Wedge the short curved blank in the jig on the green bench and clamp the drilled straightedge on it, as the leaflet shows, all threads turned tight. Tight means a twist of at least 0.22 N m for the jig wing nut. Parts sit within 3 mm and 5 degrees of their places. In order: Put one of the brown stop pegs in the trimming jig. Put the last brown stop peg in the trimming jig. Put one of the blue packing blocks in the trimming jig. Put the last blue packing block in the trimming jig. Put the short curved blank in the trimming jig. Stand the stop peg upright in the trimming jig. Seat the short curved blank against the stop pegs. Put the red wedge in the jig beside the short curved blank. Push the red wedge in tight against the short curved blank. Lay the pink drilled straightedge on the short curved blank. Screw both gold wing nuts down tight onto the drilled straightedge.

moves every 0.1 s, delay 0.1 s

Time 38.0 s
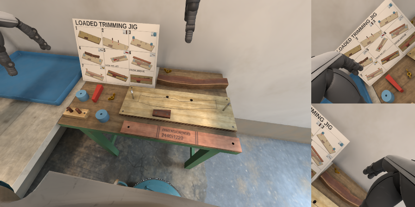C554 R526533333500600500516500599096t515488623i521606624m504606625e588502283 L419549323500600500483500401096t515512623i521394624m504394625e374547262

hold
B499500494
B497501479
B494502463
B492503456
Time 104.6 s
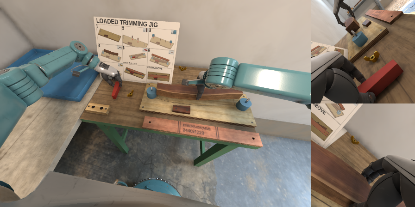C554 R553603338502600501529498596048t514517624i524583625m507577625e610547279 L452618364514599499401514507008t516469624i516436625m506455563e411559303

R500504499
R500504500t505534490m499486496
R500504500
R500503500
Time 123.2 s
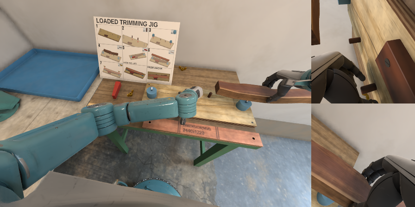C554 R614590326502600502531497595048t515517624i524583625m506576625e638539236 L543614350474562574406503465029t515484624i515422625m506457574e461585295

hold
L499498499
L497490500
L492481503498501499500
L477478509494503497500e472489514
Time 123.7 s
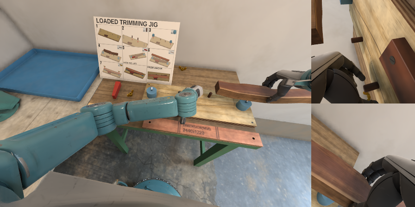C554 R614590326502600502531497595048t515517624i524583625m506576625e638539236 L542611350475563574406503466030t515484624i515422625m506457574e459584297

L462481515490506495500e454489514
L452487517488508495500e446492509
L450491517487508495500
L449494516486508495500
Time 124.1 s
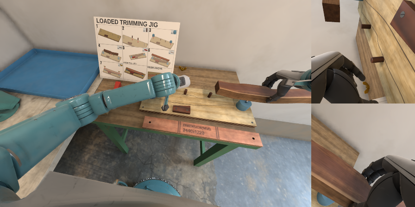C554 R614590326502600502531497595048t515517624i524583625m506576625e638539236 L524605356487576564403505475030t515484624i515422625m506457574e438580301

L448496515486508495500
L448498513486508495500
L449499512485508495500
L449500510485508496500
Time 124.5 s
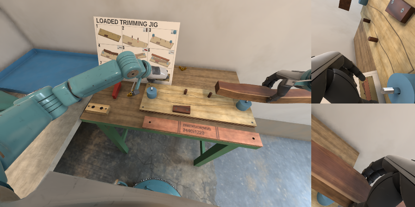C554 R614590326502600502531497595048t515517624i524583625m506576625e638539236 L502604361499588548401508485030t515484624i515422625m506457574e418572300

L448501509485508497500
L448502508485509497500
L449503507485509497500
L449504505485509497500
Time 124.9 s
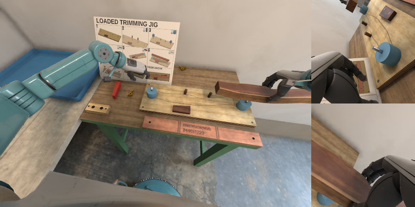C554 R614590326502600502531497595048t515517624i524583625m506576625e638539236 L481606364508596528401510495030t515484624i515422625m506457574e408566298

L449505504485508498500
L450506502486508499500
L453507501487508499500
L463509500489507499500
